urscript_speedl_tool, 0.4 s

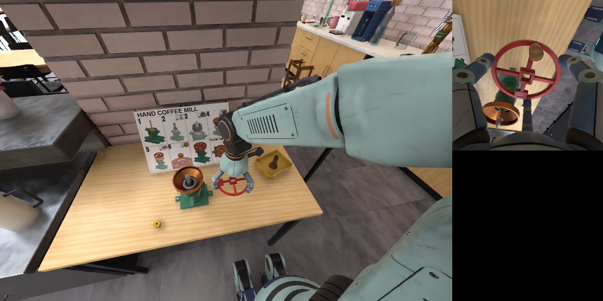R 25 476 285, -1 100 1, -10 1 -99, 113, tips 0 -67 147, 55 31 147, -55 31 147. Base. Camera 638, 0 74 67, 100 0 0

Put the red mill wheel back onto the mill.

speedl(in_tool([-0.173, 0.004, -0.108, -0.01, 0.00, -0.02]), a=5)
rq_move(80)
set_thumb([0.000, 0.000, 0.000])
set_index([0.000, 0.000, 0.000])
set_middle([0.000, 0.000, 0.000])
set_base([0.000, 0.000, 0.000])
